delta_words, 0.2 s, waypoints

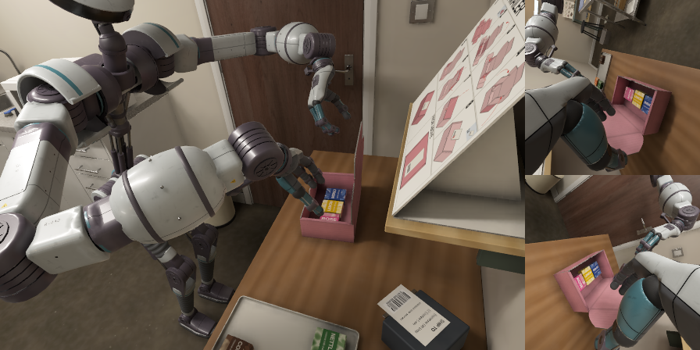R 45 507 614, 54 84 -5, 6 2 100, 85, tips 21 1 153, 30 106 154, 6 106 154. L 162 501 941, 52 79 -32, 63 -10 77, 70, tips 21 -13 153, 30 -103 155, 6 -103 154. Base. Camera 1576, -9 58 81, 99 16 0

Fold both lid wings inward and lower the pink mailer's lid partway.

R right 9 up 5 away 8 tipnear 4 ccw 6 tipright 3 close 12t500509500i500498500m500498500 L right 4 up 6 near 15 tipaway 2 cw 7 tipright 6 open 1t500500500i500500500m500500500
